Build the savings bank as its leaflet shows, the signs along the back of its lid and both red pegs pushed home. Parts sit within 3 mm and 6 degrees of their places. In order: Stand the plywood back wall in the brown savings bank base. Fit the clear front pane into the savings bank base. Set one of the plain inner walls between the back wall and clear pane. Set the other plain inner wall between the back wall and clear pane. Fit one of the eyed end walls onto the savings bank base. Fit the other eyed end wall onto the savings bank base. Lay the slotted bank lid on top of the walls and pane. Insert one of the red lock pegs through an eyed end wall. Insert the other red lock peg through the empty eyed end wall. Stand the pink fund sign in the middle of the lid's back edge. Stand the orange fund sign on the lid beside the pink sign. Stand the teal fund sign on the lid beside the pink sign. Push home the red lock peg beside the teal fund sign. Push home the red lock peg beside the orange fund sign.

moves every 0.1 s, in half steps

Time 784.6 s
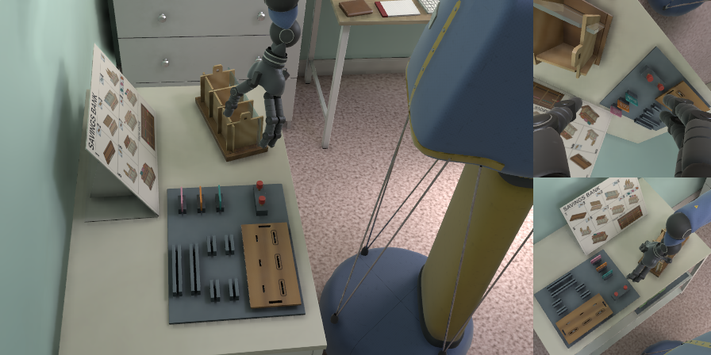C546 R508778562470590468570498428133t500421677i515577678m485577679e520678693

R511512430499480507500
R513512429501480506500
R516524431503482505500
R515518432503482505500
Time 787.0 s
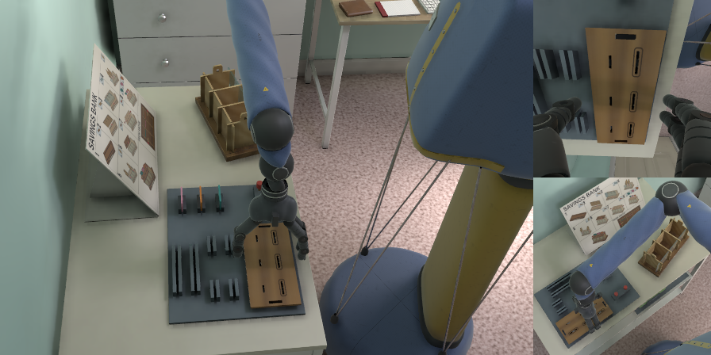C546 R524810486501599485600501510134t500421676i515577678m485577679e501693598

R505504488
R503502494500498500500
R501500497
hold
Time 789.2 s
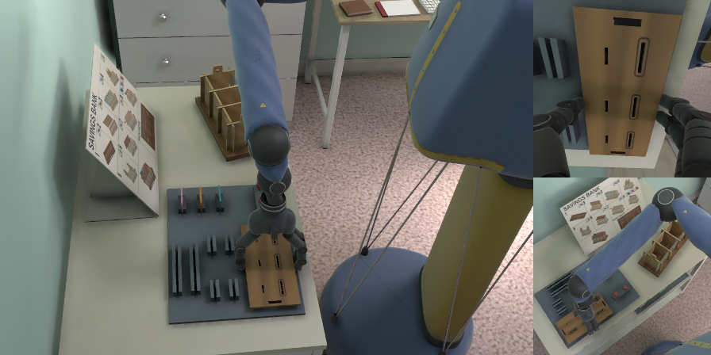C546 R524818484502599486599500512116t500429677i515567678m485567678e502697596

Rt500535500i500476501m500475501
Rt500537498i500472499m500472499
hold
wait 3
R503484501
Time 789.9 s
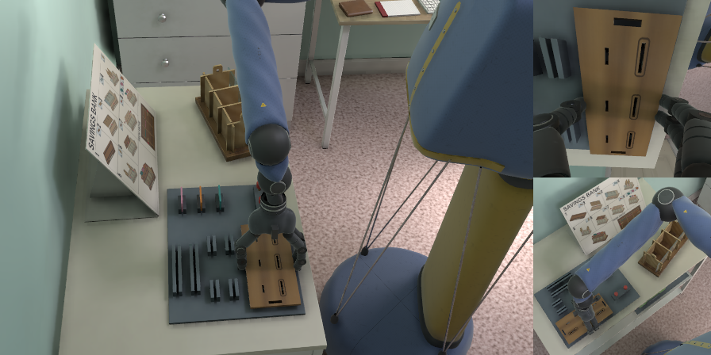C546 R524818484502599486599500512113t500431677i515567678m485567678e502697596

R500468504
R496454518499500503500
R492444539498498505500
R486434561497496506500
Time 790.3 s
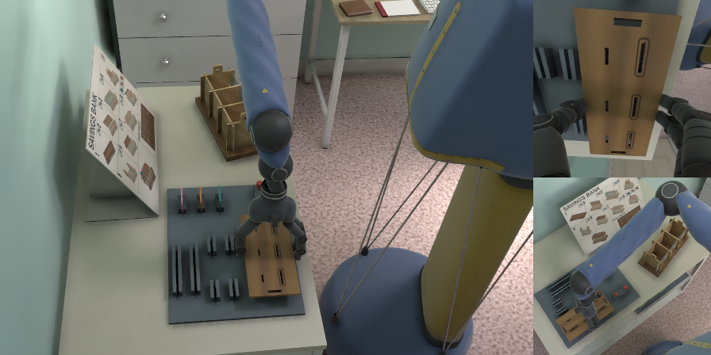C546 R523809488500599485599502512113t500431677i515567678m485567678e501691601

R482430579495494507500
R481432589495494507500e490446609
R481438593495494507500e495448613
R482444595497494506500e501456612
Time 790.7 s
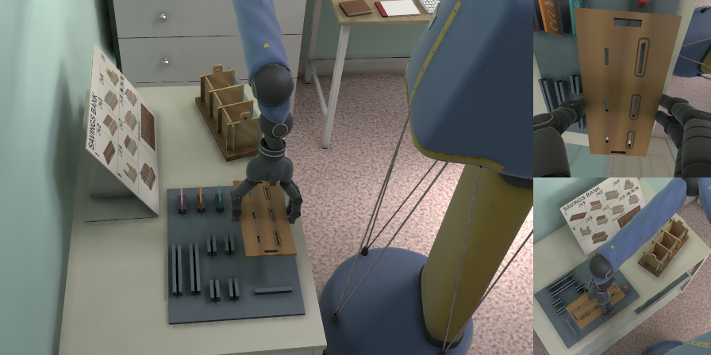C546 R519795506495598480598509516113t500431677i515567678m485567678e499680623

R481448596497494506500e508460617
R478452600497496506500e515460616
R481460600498496505500
R479462601499494503500
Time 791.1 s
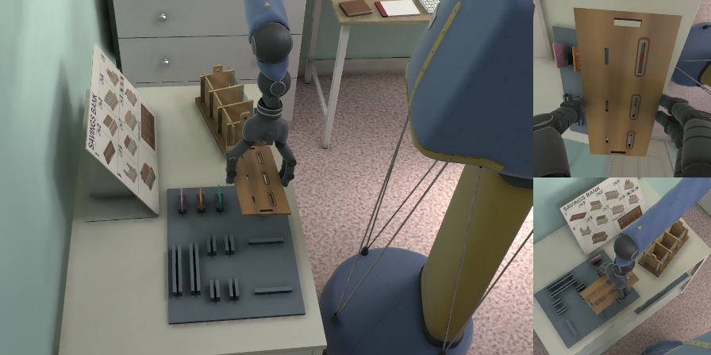C546 R514785528490597478597514519113t500431677i515567678m485567678e502671648

R477466602501494502500
R478472604501494502500e539478618
R481476605503494501500e543480613
R479480606503494498500e548482610
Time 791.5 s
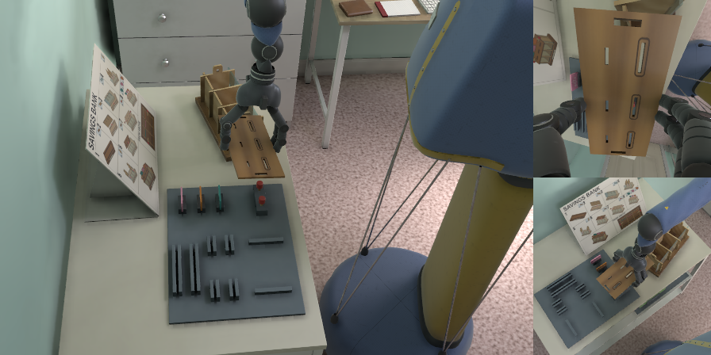C546 R509779552490597477596516524113t500431677i515567678m485567678e510666674

R478486604503494498500e553486610
R477488605503494496500e556490599
R477492607504494495500e557492594
R475498606506494494500e555494581
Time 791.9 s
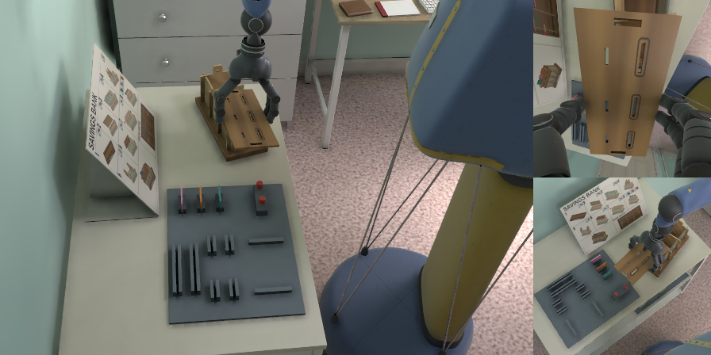C546 R504777575493597479595513529113t500431677i515567678m485567678e522663696

R475504606508494493500e552498572
R474508604507492492500e549498562
R475512602507492492500
R476518596507492492500
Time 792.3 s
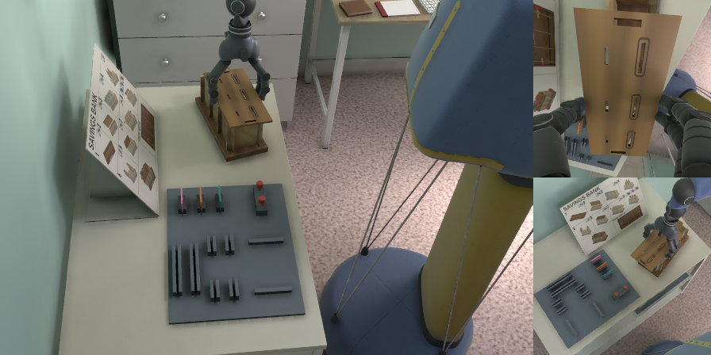C546 R498779599500598483593506535113t500431677i515567678m485566678e533663710

R479518585508492493500
R483516560506496494500
R491510533505498497500
R494506515
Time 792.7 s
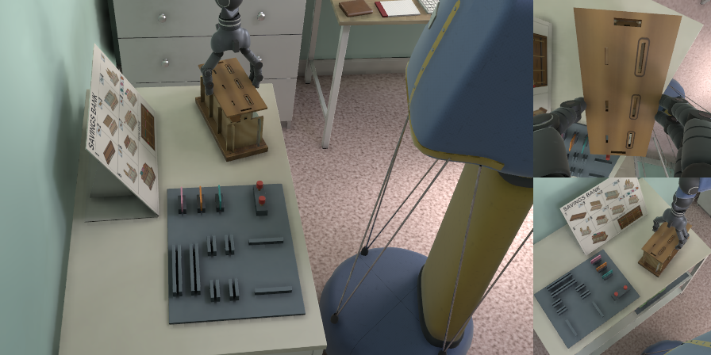C546 R495783613505599486592501539113t500431677i515567678m485566678e538664715

R498502505e501496502
hold
R502496499
hold
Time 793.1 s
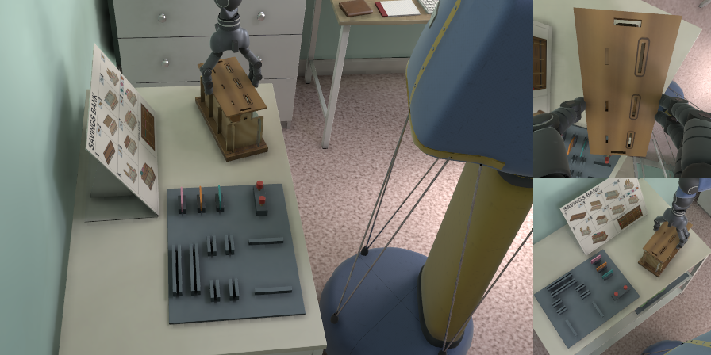C546 R494784615505599487592500539113t500431677i515567678m485566678e538663715

hold
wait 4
R503496496
hold
R503500496
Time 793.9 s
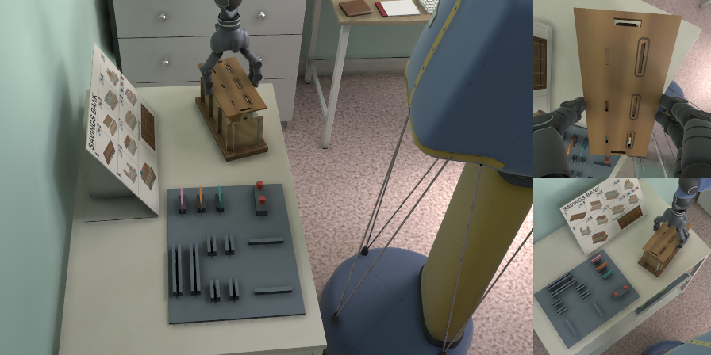C546 R494784614505599487592501539113t500431677i515567678m485566678e537663715

R503506496
R503512498
R502514499
R502520499
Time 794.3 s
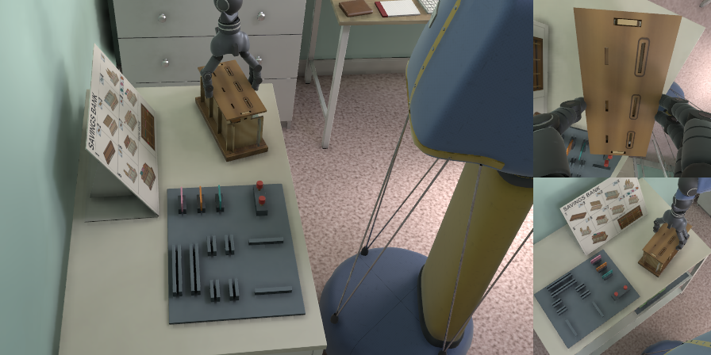C546 R494787614505599487592500539113t500431677i515567678m485566678e537665715

R503524496
R503520498
R502512499
R502506499
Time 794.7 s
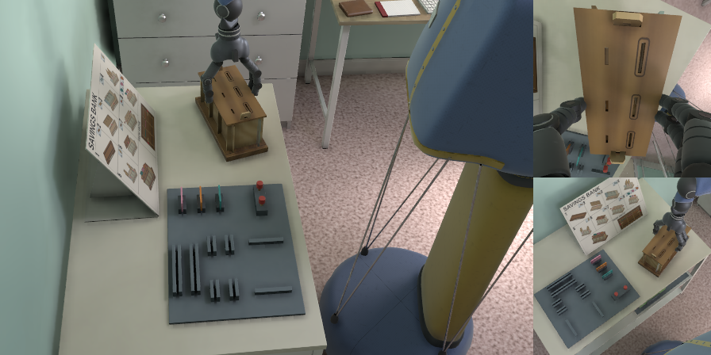C546 R494792614505599487592500539113t500431677i515566678m485566678e536668715

hold
R501498497
R501498497
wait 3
Rt500518501i500486501m500486501
Rt500499500i500500501m500500501
Rt500498500i500501500m500501500
Rt500498500i500503500m500503500
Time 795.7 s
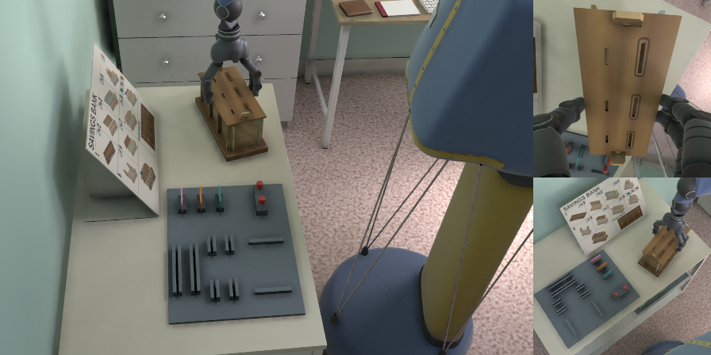C546 R494792614505599487592500539117t500428677i515568679m485568679e536668715

Rt500497500i500503500m500503500
Rt500493500i500508500m500508500
Rt500491500i500509500m500509500
Rt500494500
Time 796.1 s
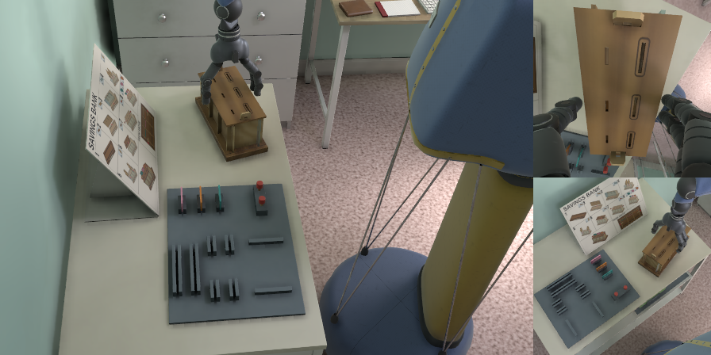C546 R494792614505599487592500539134t500420677i515577679m485576679e536668715

hold
hold
hold
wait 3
R503480498
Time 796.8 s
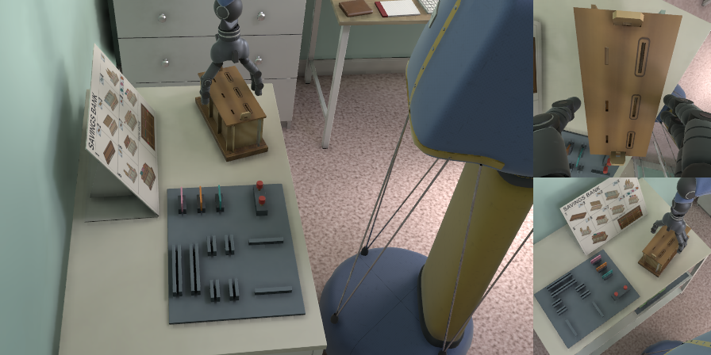C546 R494792614505599487592501539136t500419677i515578679m485578679e536668715

R503462498500502500500t500505499i500497499m500497499
R503456494498506501500t500512499i500489499m500489499
R506462490496512500500i500489500
R509466483493524499500t500509500i500488500m500488500e520494519
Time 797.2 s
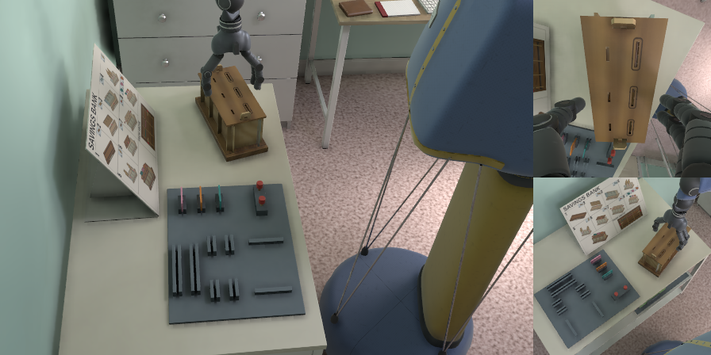C546 R495785614504599485594502534118t500429676i515570678m485570678e539665717

R511468478489536497500t500505500i500487500m500487500e524500523
R511470475486544496500t500504500i500488500m500487500
R514470472484548495500t500505500i500488500m500487500
R515472469481550495500t500507500i500488500m500487500
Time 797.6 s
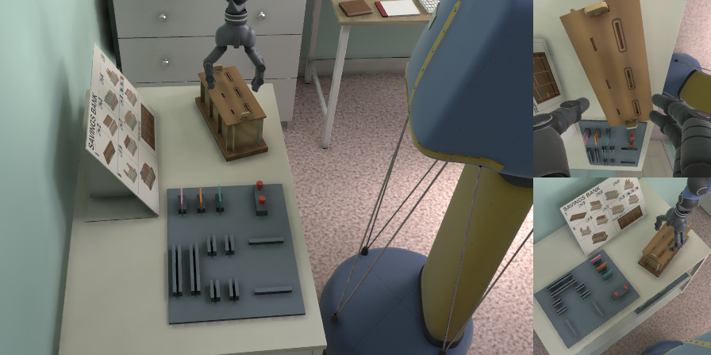C546 R497778608500597475600501503099t500435676i515556678m485556678e544666722

R515476466480550493500t500509500i500488500m500487500
R516478463478548489500t500510500i500488500m500488500e536524535
R516478459477546488500t500510500i500488500m500488500
R516482459477548488500t500509500i500488500m500488500
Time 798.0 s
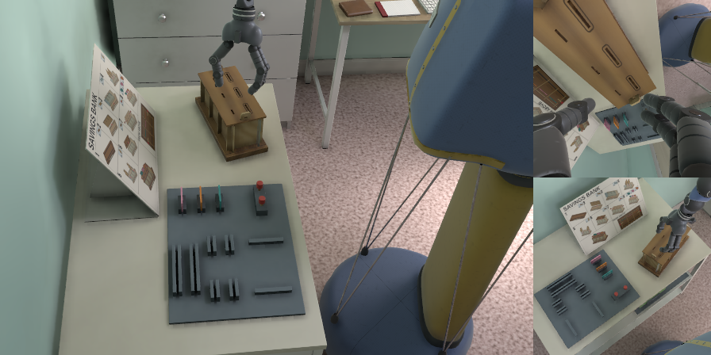C546 R500773601495592461594492468074t500446676i515542678m485541678e550671728

R518486458476546486500t500512500i500488500m500488500
R518486458477546483500t500512500i500488500m500488500
R517488453476546481500t500512500i500488500m500488500
R518494451475544480500t500512500i500495500m500495500e524532519
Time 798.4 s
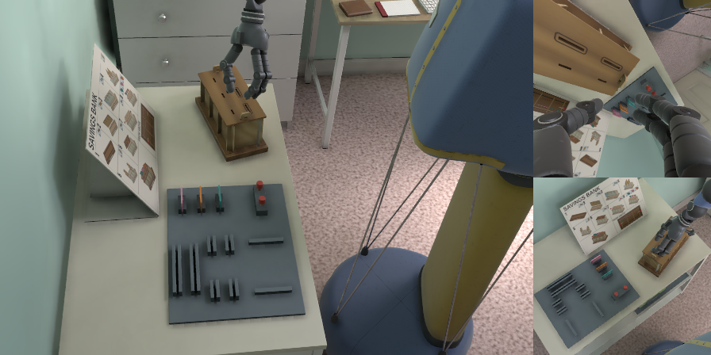C546 R503771591490585449575473440046t500459677i515528678m485527678e555679732

R521496452475544480500t500512500i500495500m500495500e522534515
R521498452476544477500t500512500i500497500
R520500450475542475500t500502500
R521510447475542473500t500511496i500489497m500490497
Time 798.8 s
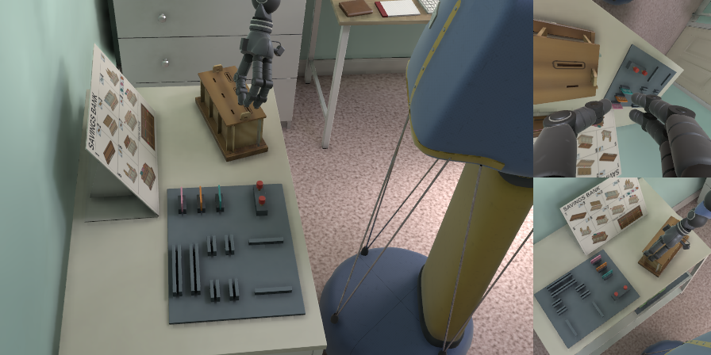C546 R507771580485577438546450427029t500472677i515524678m485523678e557686733

R519512448477542472500t500502500i500499500m500499500
R521516447477542472500t500512497i500493498m500493498
R522520449476542470500t500498502i500504501m500504501e508552498
R522524449476542470500t500503500i500499500m500499500e506552494
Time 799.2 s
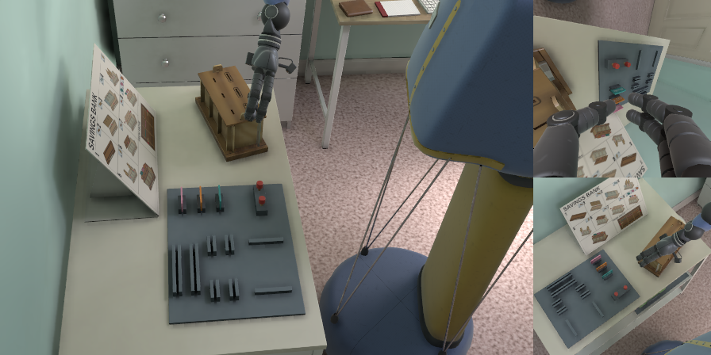C546 R510774569481570431509431428016t500479675i515518677m485518677e557697732

R522526449477540467500t500497502i500504501m500505501
R522530449477540467500i500503501m500503501
R522534449477540467500
R521536452476540465500
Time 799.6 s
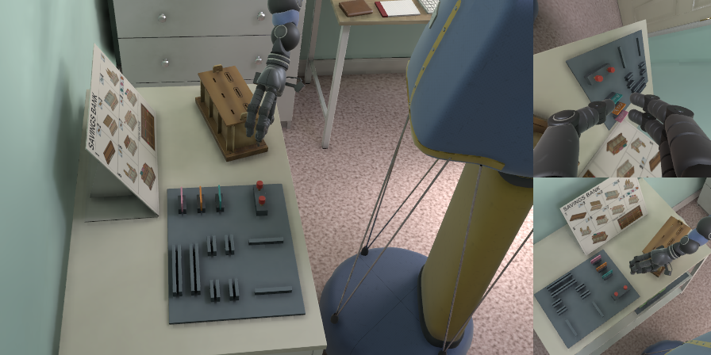C546 R514781558475563426470423444023t500476676i515522678m485522678e556710728

R522538453476538465500
R521540456478538464500e514570483
R519540457478538464500e516570484
R519542460475536464500e523574485
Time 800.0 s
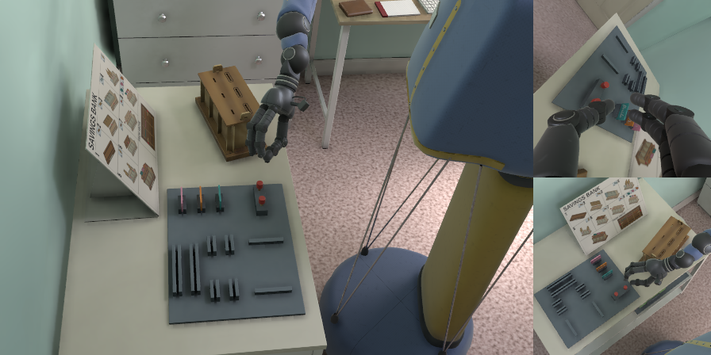C546 R518789549470557424437428471023t500476677i515522678m485522678e557726723

R520542461473536465500e532576487
R517540465473534465500
R516538468473532465500
R514536472475528468500
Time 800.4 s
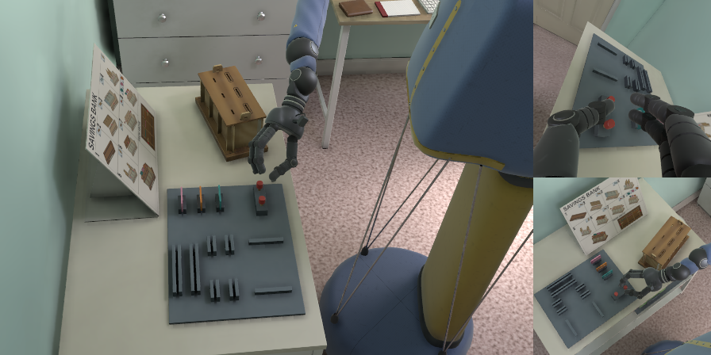C546 R521798541465551421415447503023t500476677i515522678m485522678e563742719

R512530477479522475500
R511522482487516485500
R507516487492510491500
R504508491
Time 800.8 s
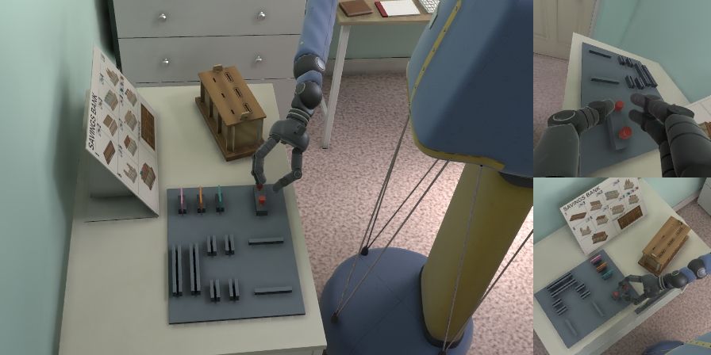C546 R523804538462547420410461519023t500476677i515522678m485522678e568751716

R502504495498502497500
hold
R503498496
hold
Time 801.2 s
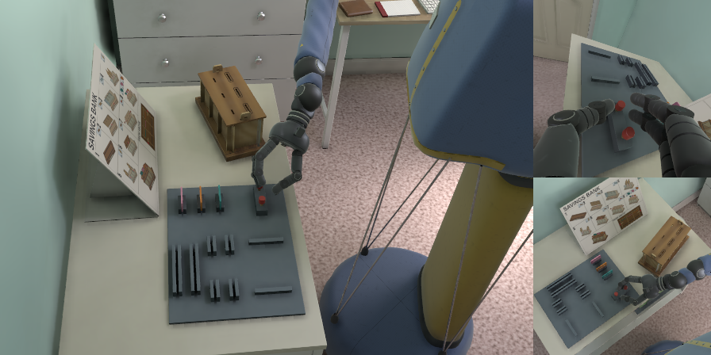C546 R523804537462547420410462521023t500476677i515522678m485522678e568752715

hold
hold
R497506490e494502494
R493516479501502502500e491512484
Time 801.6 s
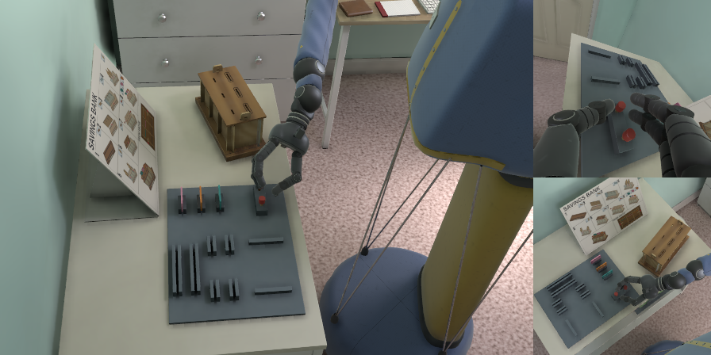C546 R522805536462547420410462521023t500476677i515522678m485522678e568752715

R491520475e491516480
R491520475e492516482
R494516478e494512485
R496510484e496508489
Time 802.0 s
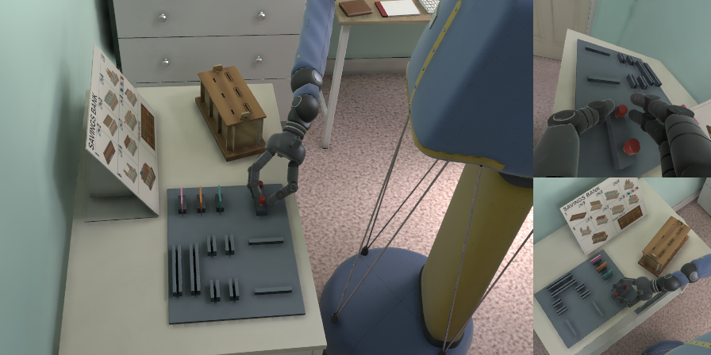C546 R520809531461547420410462521023t500476677i515522678m485522678e565756710

R499504489e498504497
R502500495
hold
Rt500504500i500496500m500496500
Rt500505500i500495500
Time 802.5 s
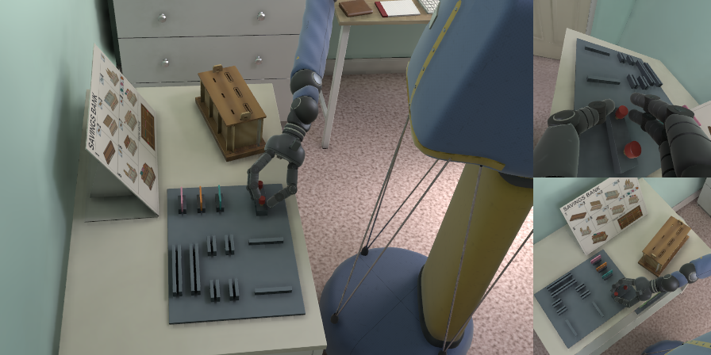C546 R520810531461547420410462521022t500477677i515522678m485522678e565757709

Rt500505500m500496500
Rt500505500i500495500m500495500
Rt500504500i500495500
Rt500501500i500499500m500499500
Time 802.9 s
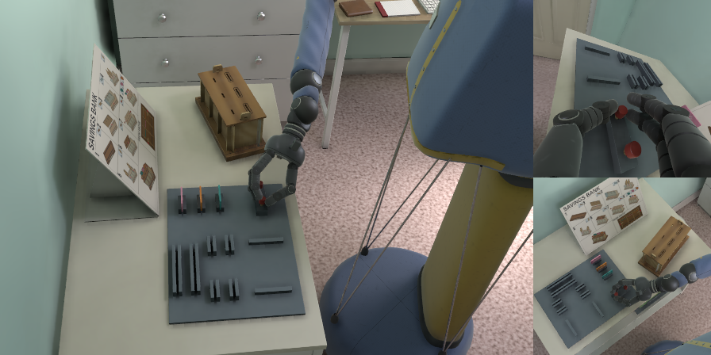C546 R520810531461547420410462521011t500483677i515516678m485517678e565757709

Rt500510496i500493497m500492497
Rt500520490i500486493m500484493
Rt500521489i500485493m500483492
Rt500518492i500489496m500481493
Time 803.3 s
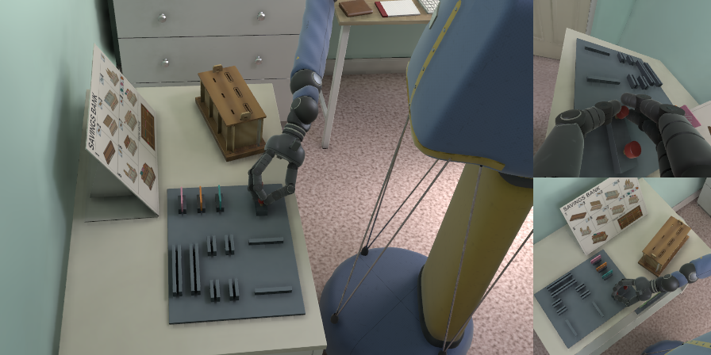C546 R520810531461547421410461521001t500488674i515504673m485518678e565757709

Rt500514494i500496499m500480492
Rt500513495i500499500m500479492
Rt500512495i500499500m500480493
R502496499t500509496i500501501m500483494
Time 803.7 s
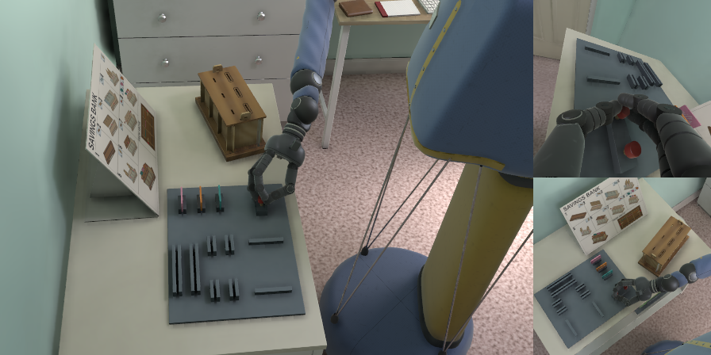C546 R520810531461547421410461521000t500489675i515502673m485519678e565757709

R502482499t500508497i500502502m500485495
R502466499t500506497i500503501m500486495
R500458500501498502500t500505498i500503501m500487495
R499454503503496505500t500504498i500504501m500488496e485470513
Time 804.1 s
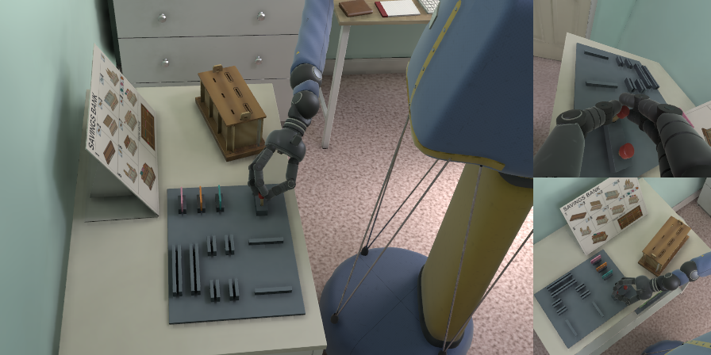C546 R520804531461547420410461521002t500488675i515505674m485519679e564755710

R495450512506492515500t500504499e484458520
R489452522512486525500m500487495
R485452531517480534500t500506497i500500501m500486495
R486456536521476541500
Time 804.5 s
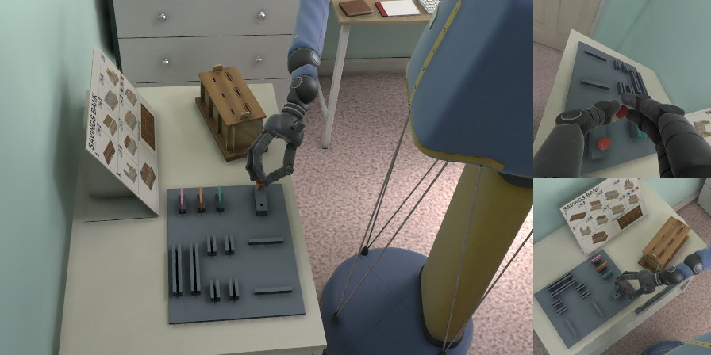C546 R518794536461546421417445508004t500486676i515508675m485517678e561745715

R485460538521474546500
R481462540522474547500t500507498m500489496e505444538
R481464543524474546500e506440540
R480464546524474546500e512440542
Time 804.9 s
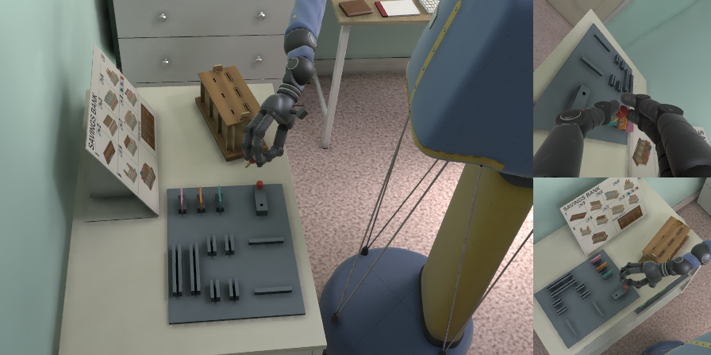C546 R514786545460546421442421483004t500485676i515507676m485517678e561734722

R480466550523474545500
R479466556523474545500t500506498i500501500m500491497
R478468558523474545500t500505498i500502500
R476470559523474545500t500504499i500503501m500492498
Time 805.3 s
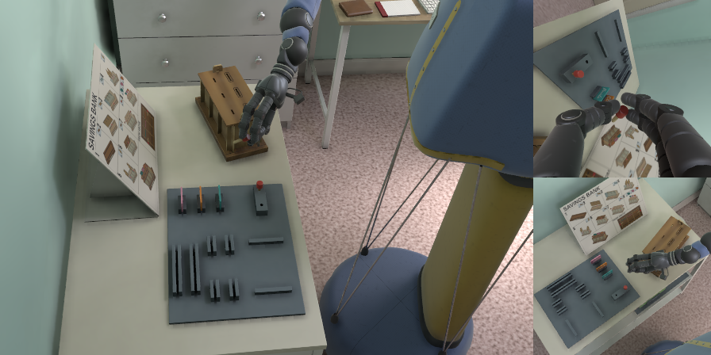C546 R509779558460547421477412459004t500485676i515508676m485517678e567722732

R475472562525474544500t500503499i500503501m500493498e535442542
R476474564525474544500e540444542
R475476565522474543500e545450539
R475478565522474543500t500503499e547456538
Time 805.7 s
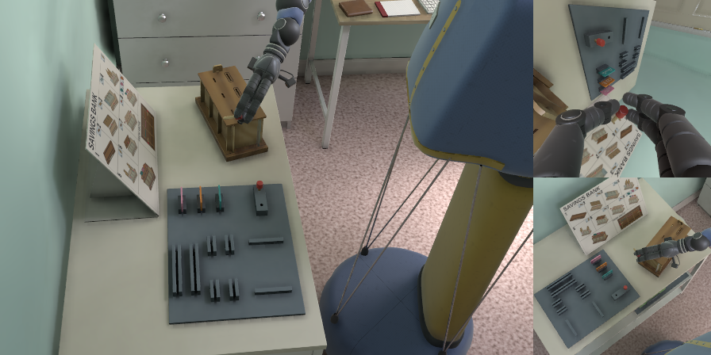C546 R503774572459547422515419443006t500485677i515510676m485517678e575711740

R474480568522476543500i500501501e550460536
R474482568522476543500m500494498e548460533
R476484568524476542500e549464530
R476486567524476542500t500502499i500501500e547470526
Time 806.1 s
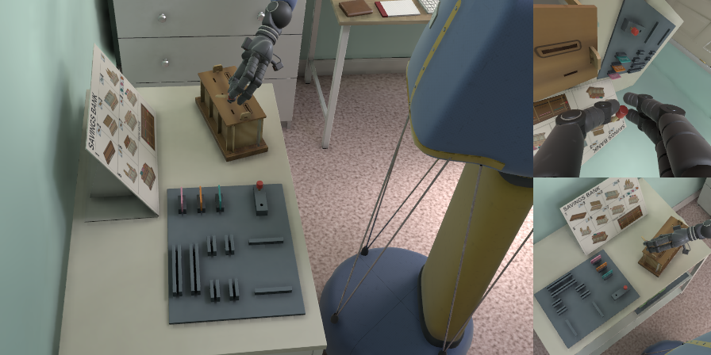C546 R498770587459548422549440437007t500485677i515511677m485517678e584702747

R476488567521476541500m500495498e549474525
R476490568521478541500i500501500e547474522
R478492567523478540500m500494498
R477494566523478540500t500505498i500499499m500493498
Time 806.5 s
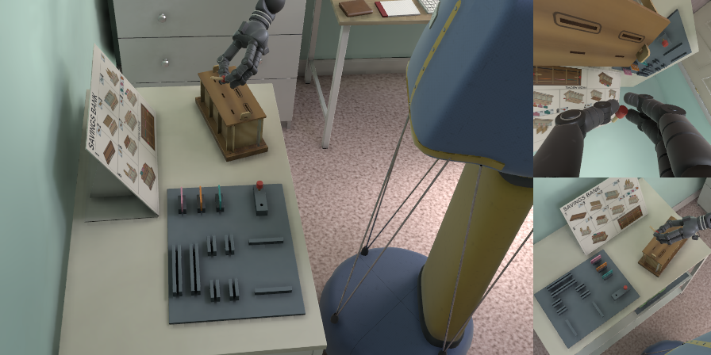C546 R492768603458547423574470440008t500484677i515512677m485517678e594697751

R479496565523478540500t500506497i500498499
R479498565523478540500m500493497
R481500564523478540500t500507498i500498500m500491497
R480502562523478540500t500507497i500497499m500490496
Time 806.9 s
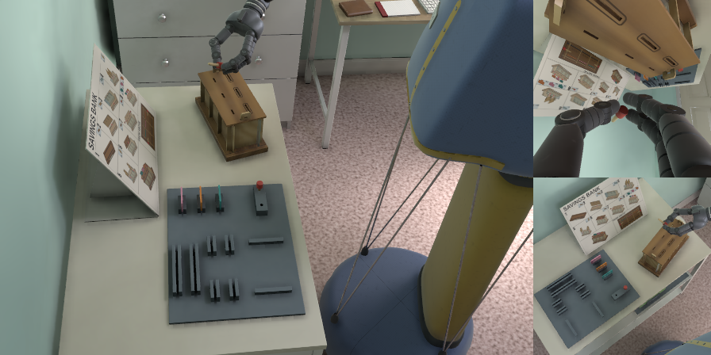C546 R487768618456548424588504452006t500485676i515510676m485517678e602694754

R481504559523478540500t500509497i500497499m500489496
R482506558523478540500t500508497m500490496e525486509
R484508557523480540500t500507498m500491497
R485508554524480542500t500506498i500501500
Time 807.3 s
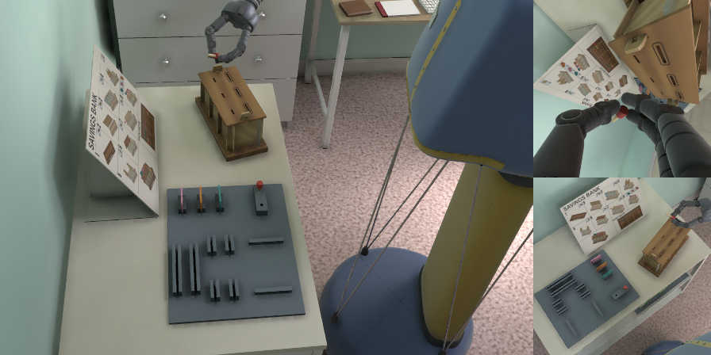C546 R483770631454547424588537470004t500486676i515508676m485517678e607691756

R486512552524480542500t500505498m500491497
R487512551523478540500t500504498i500502501m500492497
R486514549524478539500t500503499i500502501m500493498
R487516546525480541500i500502501
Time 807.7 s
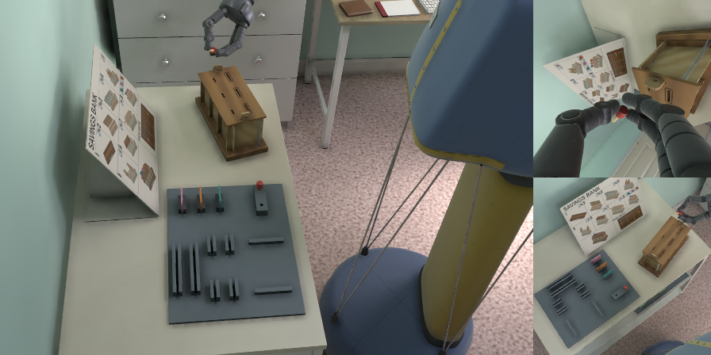C546 R480773643452546425575566493005t500485677i515509676m485517678e610691757

R489516541525480541500m500492497
R492516539525480541500m500493497
R492518534525480541500e503498501
R494522531525480541500e500498500
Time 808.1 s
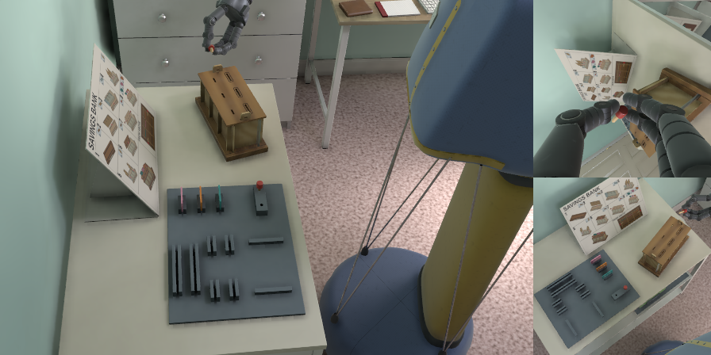C546 R477778652450545426551584518006t500484677i515510677m485517678e612691757

R493524529525480541500
R498528524524480539500
R499532519522482536500
R503534510520486528500
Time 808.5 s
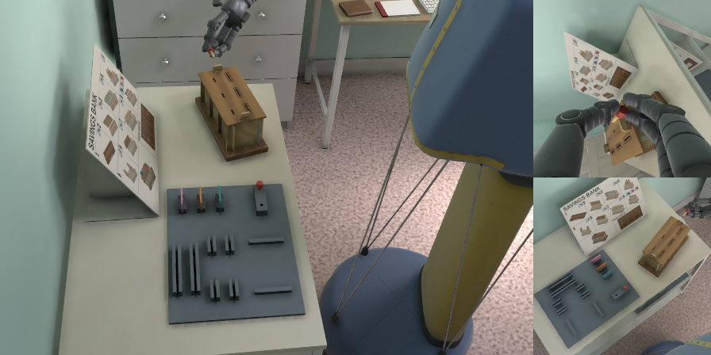C546 R476784658448544427521590539006t500484677i515510677m485517678e612692757

R505530497513492518500
R508524489505496509500
R506514490502498503500
R505506493
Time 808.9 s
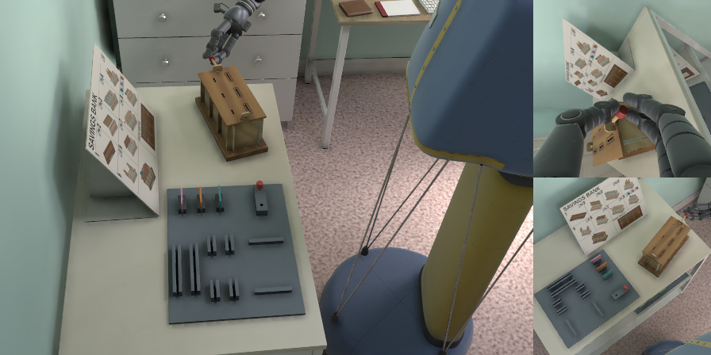C546 R477790657447544427511589545006t500484677i515510677m485517678e610694756

hold
hold
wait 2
R501498497
hold
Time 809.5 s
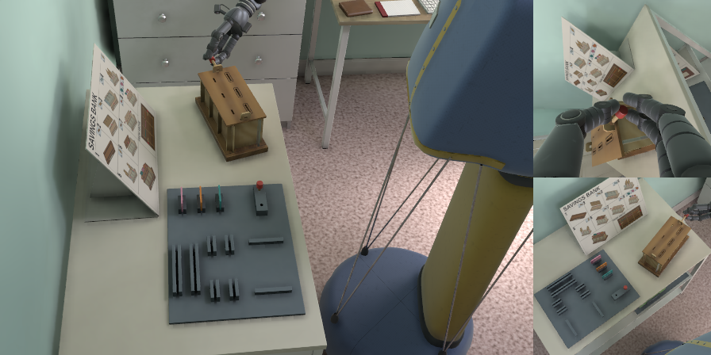C546 R477791657447544427511589545006t500484677i515510677m485517678e610694756

hold
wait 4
R502494499
hold
R503496496
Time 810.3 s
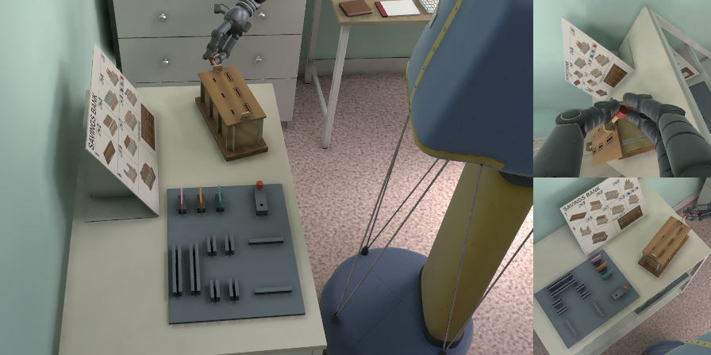C546 R477790657447544427511588545006t500484677i515510677m485517678e610694756

R503498496
R503498496
R502498492500498500500
R506498485
